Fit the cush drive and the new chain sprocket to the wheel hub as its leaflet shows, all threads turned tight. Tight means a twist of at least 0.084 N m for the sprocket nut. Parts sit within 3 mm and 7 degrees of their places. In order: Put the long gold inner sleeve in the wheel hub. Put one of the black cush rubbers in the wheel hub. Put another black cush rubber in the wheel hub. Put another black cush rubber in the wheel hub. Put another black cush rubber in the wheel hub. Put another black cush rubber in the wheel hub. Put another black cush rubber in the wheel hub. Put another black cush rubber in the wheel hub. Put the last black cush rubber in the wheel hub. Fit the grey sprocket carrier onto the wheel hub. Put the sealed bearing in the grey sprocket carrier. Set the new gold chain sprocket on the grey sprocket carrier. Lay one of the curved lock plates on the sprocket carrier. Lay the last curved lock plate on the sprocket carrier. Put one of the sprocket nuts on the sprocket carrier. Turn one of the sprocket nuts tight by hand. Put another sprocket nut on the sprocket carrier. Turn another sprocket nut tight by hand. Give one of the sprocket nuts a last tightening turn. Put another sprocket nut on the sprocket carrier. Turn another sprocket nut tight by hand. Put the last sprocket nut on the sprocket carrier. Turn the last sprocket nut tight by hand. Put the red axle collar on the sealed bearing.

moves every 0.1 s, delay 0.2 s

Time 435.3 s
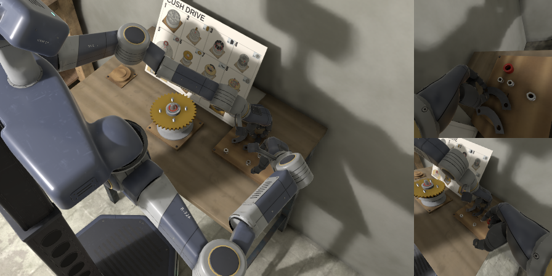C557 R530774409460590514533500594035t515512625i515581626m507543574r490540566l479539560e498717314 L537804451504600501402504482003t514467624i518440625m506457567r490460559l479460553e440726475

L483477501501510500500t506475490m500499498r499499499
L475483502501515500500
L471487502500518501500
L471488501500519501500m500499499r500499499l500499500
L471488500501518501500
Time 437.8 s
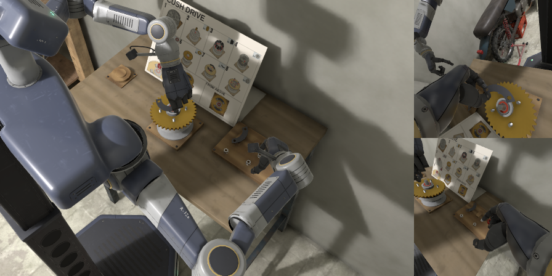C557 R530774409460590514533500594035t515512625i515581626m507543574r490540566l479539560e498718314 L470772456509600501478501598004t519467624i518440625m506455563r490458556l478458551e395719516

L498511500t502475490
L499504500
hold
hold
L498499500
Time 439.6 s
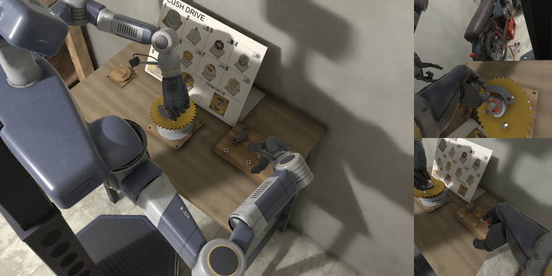C557 R530774409460590514533500594035t515512625i515581626m507543574r490540566l479539560e498718314 L469783456511599501489500599004t517467624i518440625m506455563r490458556l478458551e395725514

hold
L499501500
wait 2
L499501499499498500500
L499502499499496499500
Le497499501
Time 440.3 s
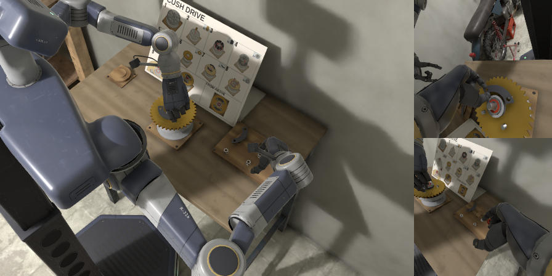C557 R530774409460590514533500594035t515512625i515581626m507543574r490540566l479539560e498718314 L469784456511599502489500599004t517467624i518440625m506455563r490458556l478458551e395726514

L498500500500499500500
hold
hold
L498499501500499500500
L497499501500498500500
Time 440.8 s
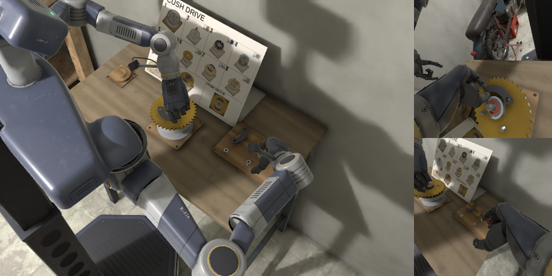C557 R530774409460590514533500594035t515512625i515581626m507543574r490540566l479539560e498718314 L469784456511599501486500599004t517466624i518440626m506455563r490458556l478458551e394725514

hold
hold
hold
L498500501500499500500
L498500502500498499500
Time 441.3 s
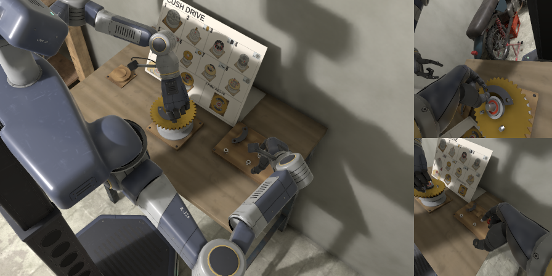C557 R530774409460590514533500594035t515512625i515581626m507543574r490540566l479539560e498717314 L469784456511599502484500599004t516466624i518440626m506455563r490458556l478458551e394725515

L497500501501499497500
L497500501501500496500
hold
hold
hold
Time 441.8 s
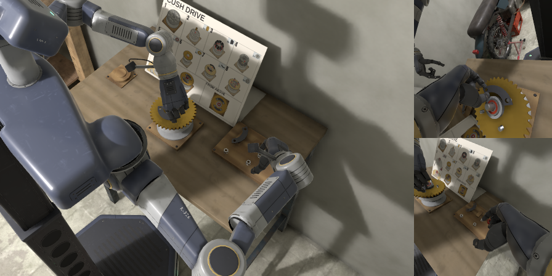C557 R530774409460590514533500594035t515512625i515581626m507543574r490540566l479539560e498717314 L469784456515599502482500598004t516466624i518440626m506455563r490458556l478458551e392726515

L498500501500498500500t505476491
L498500501500496500500
hold
hold
hold
hold
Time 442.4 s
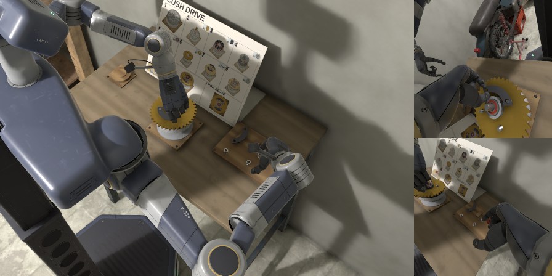C557 R530774409460590514533500594035t515512625i515581626m507543574r490540566l479539560e499717314 L469784456515599503479501598004t516466624i518440626m506455563r490458556l478458551e391726515

L498500501500499500500
Lt506476490
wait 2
L497500501
hold
Lt502477491i503526488
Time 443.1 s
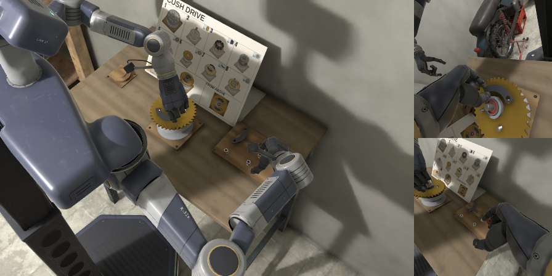C557 R530774409460590514533500594035t515512625i515581626m507543574r490540566l479539560e498717314 L469784456515599503478501598004t519466624i518440626m506455563r490458556l478458551e390726515

hold
hold
L498498500
L498496500
L499494500500504501500t499477491
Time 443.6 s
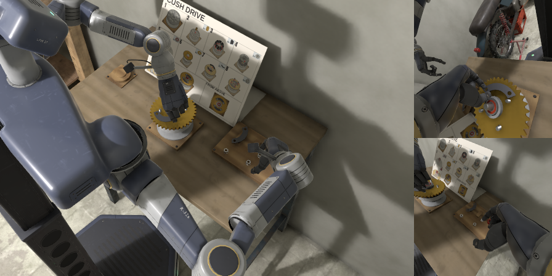C557 R530774409460590514533500594035t515512625i515581626m507543574r490540566l479539560e499717314 L469784456514599503478500598004t520466624i515440625m506455563r490458556l478458551e390726515

L500494499500508502500
L502496499500510502500t497477491
L501497499500510502500
L500498500500506502500e511496498
L499499500500502501500
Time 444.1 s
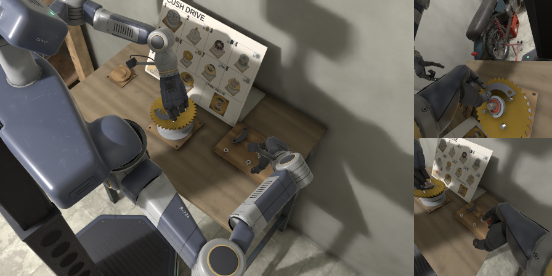C557 R530774409460590514533500594035t515512625i515581626m507543574r490540566l479539560e498718314 L469782456512599502488500599004t521466624i516440625m506455563r490458556l478458551e394725515

hold
hold
hold
hold
Lt498476490i505526488
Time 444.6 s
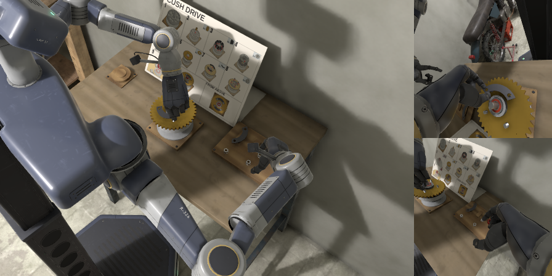C557 R530774409460590514533500594035t515512625i515581626m507543574r490540566l479539560e498718314 L469782456511599501493500600004t518466624i516440625m506455563r490458556l478458551e396724514

L499500500
hold
L499500500
hold
Lt505476491
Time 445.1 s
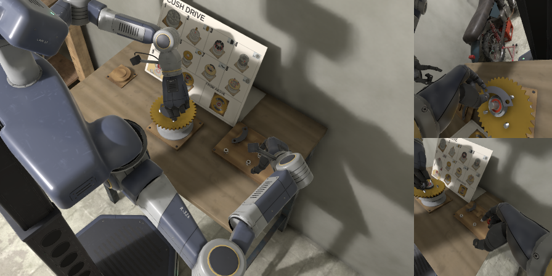C557 R530774409460590514533500594035t515512625i515581626m507543574r490540566l479539560e498718314 L469782456511599501493500600004t514467624i516440625m506455563r490458556l478458551e396724514

hold
L498500500500499500500
L498500500500496501500
L498500500500494502500
L497500499500493502500
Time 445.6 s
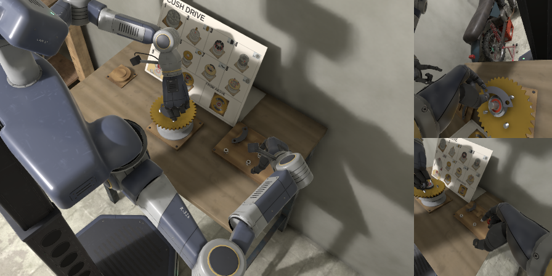C557 R530774409460590514533500594035t515512625i515581626m507543574r490540566l479539560e498718314 L469782456510599501492500600005t514467624i516441625m506455563r490458556l478458551e396724514

L497500499499493502500
L498500500499493502500
L498500500500495502500
L498500500500498501500
hold
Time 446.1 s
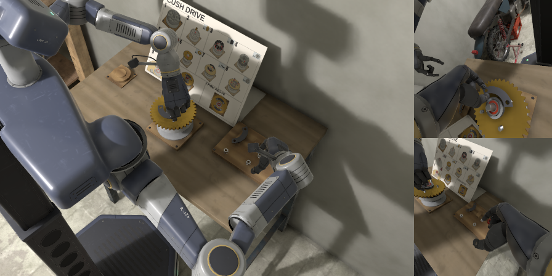C557 R530774409460590514533500594035t515512625i515581626m507543574r490540566l479539560e498718314 L469782456506600501479500598005t514467624i516441625m506455563r490458556l478458551e394724515

Lt505475491i504525489
hold
hold
L499501500498499503500
L500502500497499505500
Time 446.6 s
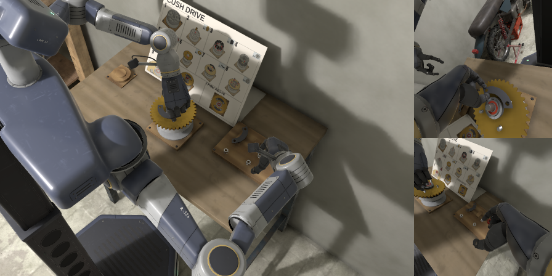C557 R530774409460590514533500594035t515512625i515581626m507543574r490540566l479539560e498718314 L469782456505600501478500598005t515467624i518441625m506455563r490458556l478458551e394724515

L500501500498500504500
L499500500t505474490
L498501500
Le501498500
L499501500
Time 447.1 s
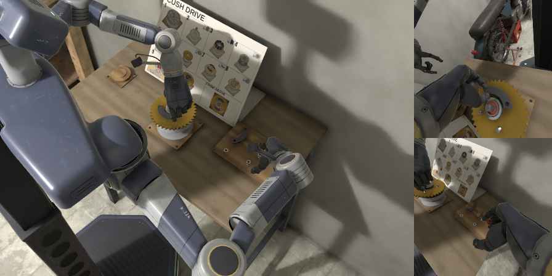C557 R530774409460590514533500594035t515512625i515581626m507543574r490540566l479539560e498718314 L469783456500600498478502597005t515467625i518441625m506455563r490458556l478458551e396725514

L499501500t506474490
hold
hold
hold
hold
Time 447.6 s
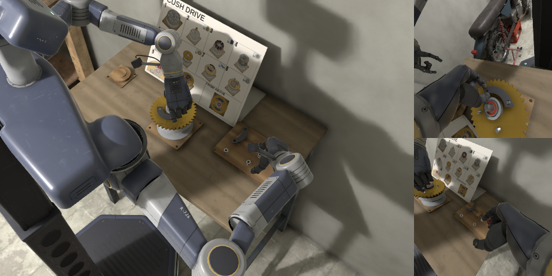C557 R530774409460590514533500594035t515512625i515581626m507543574r490540566l479539560e498717314 L469784456500600498478502597005t516467625i518441625m506455563r490458556l478458551e396725514

hold
L499500500t504478492i501521491
Lt504481494i501518493
L499500500t503484495i502515495
Lt500485495i502513495
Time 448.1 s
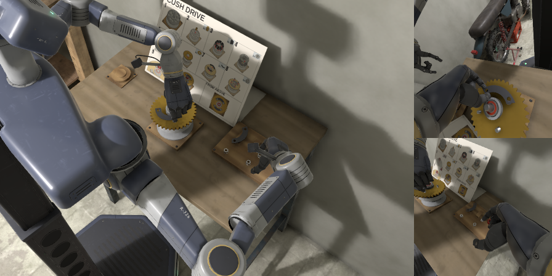C557 R530774409460590514533500594035t515512625i515581626m507543574r490540566l479539560e498717314 L469784456500600498478502597005t518468625i516441625m506455563r490458556l478458551e396725514

Lt499487496i502513496
Lt499488496i502512496
hold
Lt499489497
Li502512496
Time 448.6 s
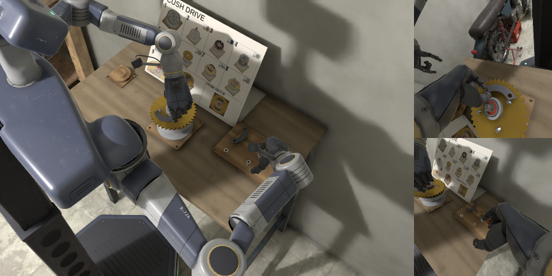C557 R530774409460590514533500594035t515512625i515581626m507543574r490540566l479539560e498717314 L469784456500600498478502597005t519467625i516440626m506455563r490458556l478458551e397725514

Lt499490497
Lt498488496i502513495
L499498500499500501500t498486496i502514495
L499495500499500502500i502515495
L499494500499500503500t499485495
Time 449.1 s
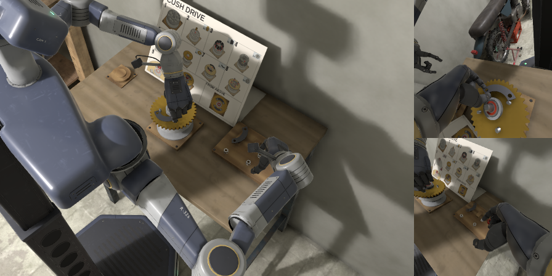C557 R530774409460590514533500594035t515512625i515581626m507543574r490540566l479539560e498717314 L469784456500600498478502597006t518468625i516440625m506455563r490458556l478458551e397725514

L499495500
L499497500500500502500
hold
hold
hold
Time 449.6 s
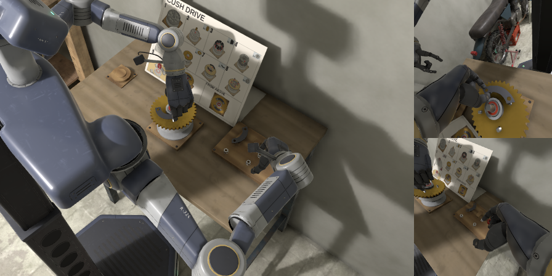C557 R530774409460590514533500594035t515512625i515581626m507543574r490540566l479539560e498717314 L469782456495600497478502597005t517467624i515440626m506455563r490458556l478458551e398724513

hold
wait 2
L498500500500502499500
L498500500500505499500
L499500500500506500500
L499500500500506500500
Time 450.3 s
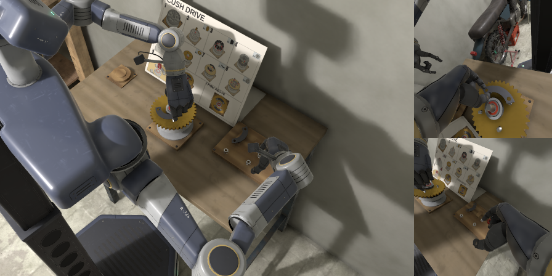C557 R530774409460590514533500594035t515512625i515581626m507543574r490540566l479539560e498717314 L469782456496600497480502598005t517467624i515440626m506455563r490458556l478458551e398724513

L499500500500506500500t500486496i503516494
L498500500500506500500
hold
hold
hold
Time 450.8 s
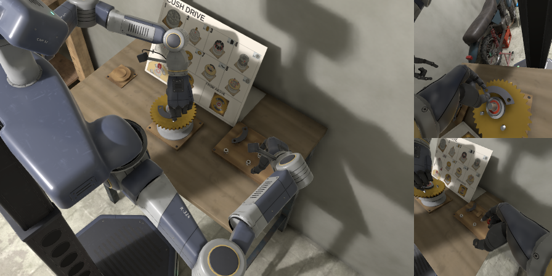C557 R530774409460590514533500594035t515512625i515581626m507543574r490540566l479539560e498717314 L469782456495600498491502600006t516468625i516441625m506455563r490458556l478458551e401725512

hold
hold
L499500500500498500500e500497501
L499499500500495501500
L498499500500494501500
L499499500500494501500
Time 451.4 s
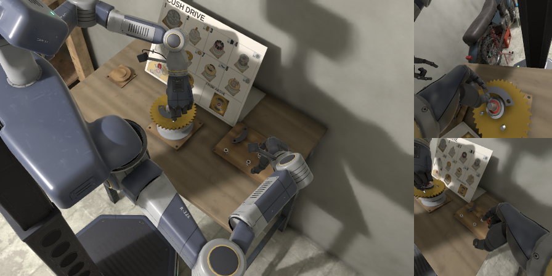C557 R530774409460590514533500594035t515512625i515581626m507543574r490540566l479539560e498718314 L469783456495600498489502599006t515468625i516441625m506455563r490458556l478458551e401724512

hold
hold
hold
hold
hold
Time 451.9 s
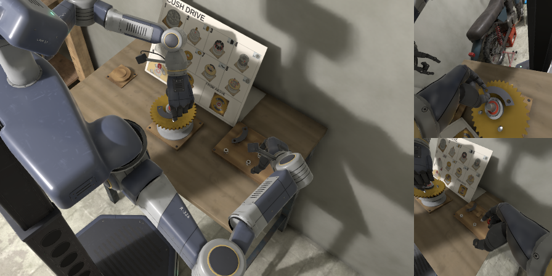C557 R530774409460590514533500594035t515512625i515581626m507543574r490540566l479539560e498718314 L469782456494600497482502598006t515468625i516441625m506455563r490458556l478458551e400724513

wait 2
L498500500
L498501500
L498502500
L499502500t501485495i502514495
L499502500
L498502499
hold
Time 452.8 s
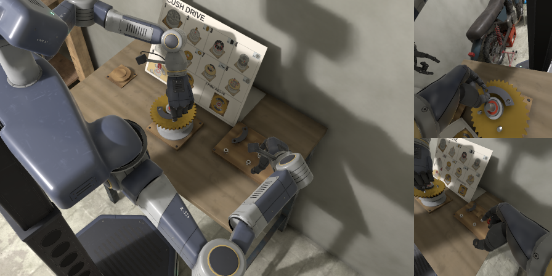C557 R530774409460590514533500594035t515512625i515581626m507543574r490540566l479539560e498718314 L469783456494600497482502598006t515468625i516441625m506455563r490458556l478458551e400724513

hold
hold
hold
hold
Rt500508500i500492500 Lt501492498i501507498
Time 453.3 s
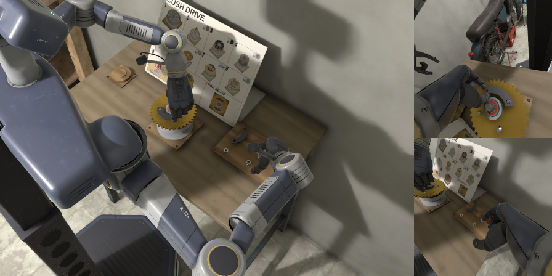C557 R530774409460590514533500594035t515512625i515581626m507543574r490540566l479539560e498718314 L469784456494600497482502598006t515468624i516441625m506455563r490458556l478458551e400725513

Rt500512500i500488500 Lt499500500i500501500
Rt500512500i500488500 Lt500502500i500499500
Rt500502499i500497499 Lt500503500i500498500
Rt500506499i500493499m500500498r500500499l500501498 Lt500504500i500497500
Rt500499500i500499500m499500500r500500501l500501500 Lt500504500
Rt500504499i500495499m500500499r500500499l500500499 Lt500504500
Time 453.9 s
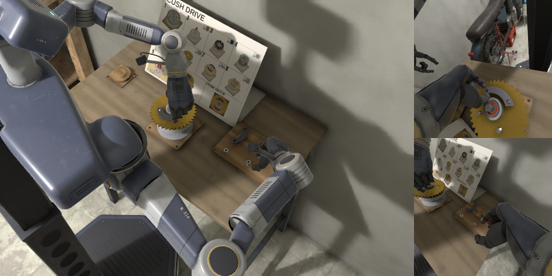C557 R530774409460590514533500594018t515524625i515569625m507543574r490540566l479539560e498718314 L469784456494600497482502598008t515469624i516438626m506455563r490458556l478458551e400725513

Rt500501500i500500501m500500501r500500501l500500501 Lt500503500i500499499
Rt500502500i500498500
Rt500505499i500495499m500500499r500500499l500500499 Lt500502500
Rt500500501i500498499m500500501r501500500l501500500
Ri500502500r500500501
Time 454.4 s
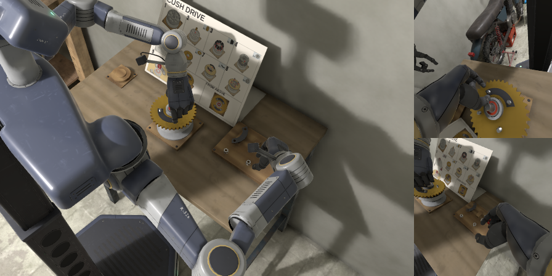C557 R530774409460590514533500594013t515526624i515566625m506543574r490540566l478539560e498718314 L469784456494600497482502598013t515473624i516436625m506455563r490458556l478458551e400725513

R497498504500499499500t500498501r500500501 L498493502500499500500
R494497510499498497500 L496482503500497500500t500502501
R491503520499496494500 L491479507499493501500t500500501m500501503r500501502l500501502e487488507
R487514530498493490500 L484486513499487502500t500498500m500501506r500501504l501502503e473490510
R484523537498491488500 L480494516499483502500i499499501r500503505l501502506e467495509
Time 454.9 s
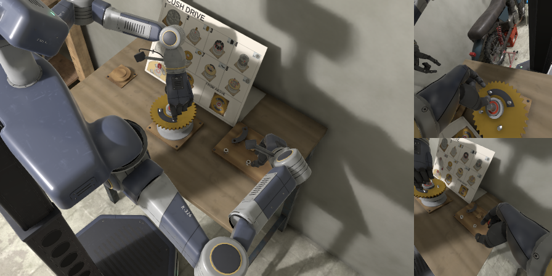C557 R529774412462592512531500595013t515527625i516566625m507543575r490540566l479539559e499717315 L468779457494600497479502598015t515475625i516435625m506455563r490458556l478458551e399723513

R484525539498491488500 L479496517499482502500m500502505r500501506l500501504
R483526538499491488500 L479497517499482502500t500499500m500502504l500500502
R483526537500491488500e520504534 L479497516499482502500m500501504r500499503l500500502
R484525537500491488500e520500537 L479496516499482502500r500500502
R485525536500491487500 L480496517499482502500r500500502
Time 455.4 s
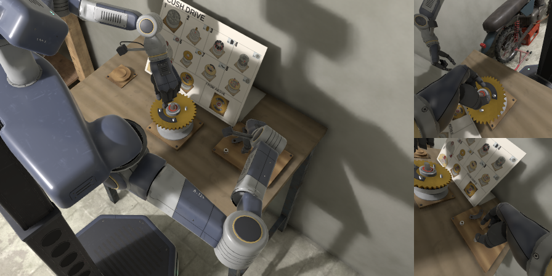C557 R522787432481598504514498599013t515527625i516567625m506543575r490540566l479539559e510718328 L458776466491599492449502586011t515472624i515434626m507458571r490460564l478460557e381720518

R486524532501492489500 L480497517499482502500m500499502l501500501e464491498
R489520524501494492500 L479497517499482502500l501500501
R493515513501497495500 L479496516498482502500
R497509504 L480496516498482501500
R499504500 L480497516498482501500
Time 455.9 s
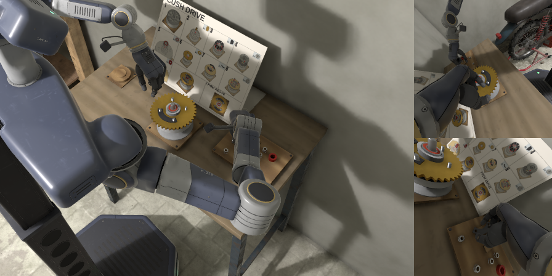C557 R516800448499600503499497600013t515527625i516567625m506543575r490540566l479539559e518720347 L447774475491599487423501563012t515472625i515434626m507457574r490460566l479461559e360716517

R500501499 L480497516498482502500e466493488
L480497516498482502500e469490487
L479497517498482501500e469492484
L479497517498482501500e468494482
R499499499 L479496516498482501500e473491482
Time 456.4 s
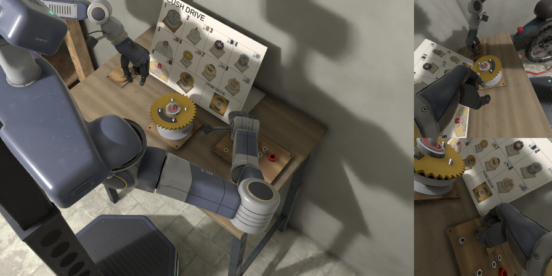C557 R516802449500600504499496600013t515527625i516567625m506543575r490540566l479539559e518722349 L437773484494598480406501533012t515472625i515434626m507457574r490460566l479461559e341713511

L480496516498482501500
L480496516498482500500
L482502514498484500500
L486512510498488500500
L492515505499493500500
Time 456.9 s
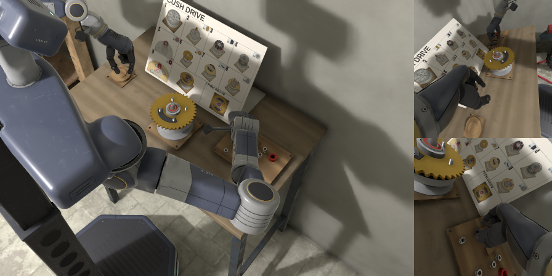C557 R516802449500600504499496600013t515527625i516567625m506543575r490540566l479539559e518722349 L426771494501597475400501499012t515472625i515434626m507457574r490460566l479461559e324709500

L497511502
L499506500
hold
L500500499
hold
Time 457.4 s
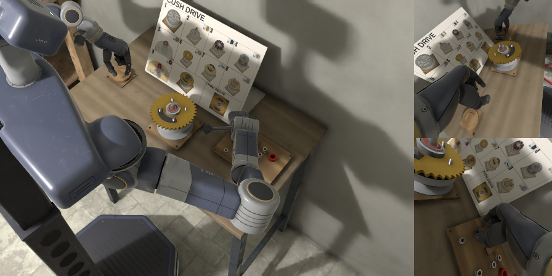C557 R516802449500600504499496600013t515527625i516567625m506543575r490540566l479539559e518722349 L423777496503597474401501490012t515472625i515434626m507457574r490460566l479461559e320712496

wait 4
R500500498
L500499498
R500500499
hold
hold
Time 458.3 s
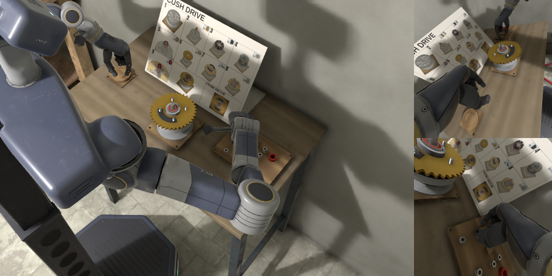C557 R516802449500600504499496600013t515527625i516567625m506543575r490540566l479539559e518723348 L423777496503597474400501490012t515472625i515434626m507457574r490460566l479461559e320712496

R499505499500499499500
R498511499
R498512499e500504505
R499510499e500503504
R500506499e499505502
Re499504500
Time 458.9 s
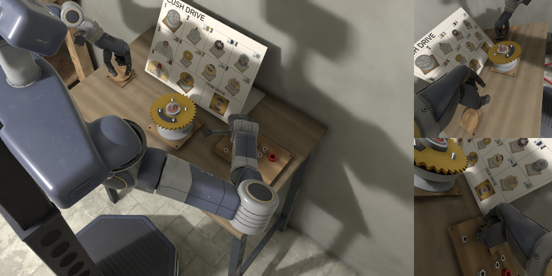C557 R515806449500600504498496600013t515527625i516567625m506543575r490540566l479539559e518724350 L423776496503597474400501490012t515472625i515434626m507457574r490460566l479461559e320712496

hold
hold
Lt500501500i500498500
Lt499509502i499489502
Rt499501500 Lt499524502i499474501
Lt500534499i500467498
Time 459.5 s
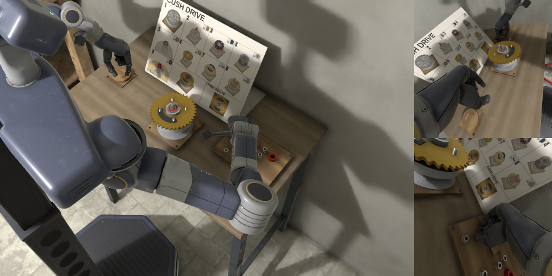C557 R516807449500600503498497600013t515526625i516567625m506543575r490540566l479539559e518725350 L423777496503597474400501490013t515472625i515433626m507457574r490460566l479461559e320712496

Lt501531497i501472496
hold
hold
Rt500500499
hold
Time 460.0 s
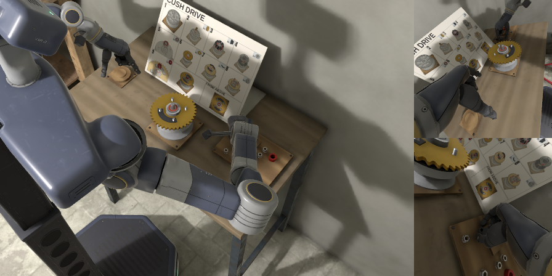C557 R516807449500600503498497600013t515527625i516567625m506543575r490540566l479539559e518725350 L423777496503597474400501490070t515511623i515395624m507457574r490460566l479461559e320712496

Rt500505500i499497501 Lt500488502i500508502
Rt500503500 Lt500484501i500511502
Rt500503500i500495500 Lt500486499i500513501
Rt500504500i501493499 Lt500491494i500512495
Ri501493499 Lt500490487i500511490
Rt500499500i500499500 Lt501489484i501512483
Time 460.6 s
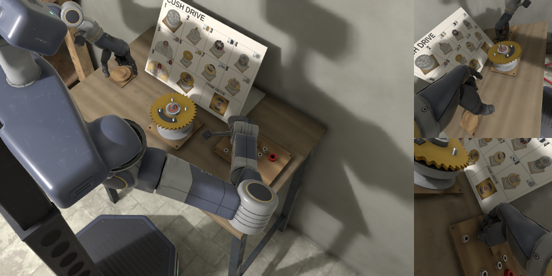C557 R516807449500600503498497600007t515531624i515563626m507543575r490540566l479539559e518725350 L423777496503597474400501490049t515496624i515408625m507457574r490460566l479461559e320712496

Rt501508497i501491497m500500498r500500498l500500499 Lt501490488i501510487
Rt502518493i503482493m500500497r500500497l500500497 Lt501488493i501510492
Rt503525490i505476489m500500497r500500497 Lt501490498i501510498
Ri504477490m500500497r500500497l501500497 Lt501489499i501512500
Rm500500497r500500497 Li501505500
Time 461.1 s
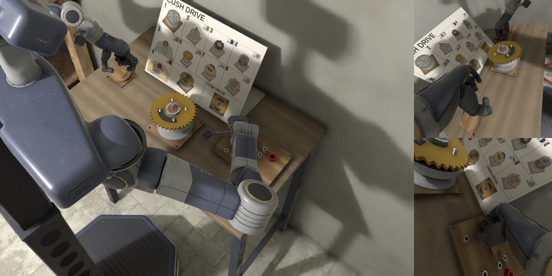C557 R516807449500600503498497600004t515532624i516560625m507543573r490540564l479539558e518725350 L423777496503597474400501490023t517479607i516427608m507457574r490460566l479461559e320712496

Ri504477490m500500497r500500497l501501498 Li500505500
Rt504522492i499476489m500500497r500500497l500500498 Lt500497500i500503500
Lt500504500i501505499
Rt508522492m500500497r500501497l500500498 Lt500502500i500501500
Lt500500499i500502499
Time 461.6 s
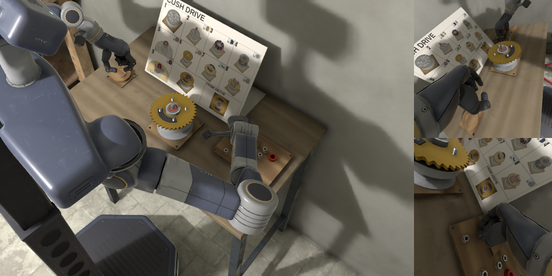C557 R516807449500600503498497600002t512534623i519559625m507543568r490540560l479540554e518725350 L423777496503597474400501490008t517469606i518437608m507457574r490460566l479461559e320712496

Rt508523491m500500497l500501498 Lt500493497i501506497m500500498r500500498l500500499
Lt500499500i500501500m499500500r500501500l500500501
Rt507523491m500501498r499501499l500501499 Lt500496499i500503499m500500499r500500499l500500499
Lt500501502i499496502m500500501r500500501l500500501
R499498499
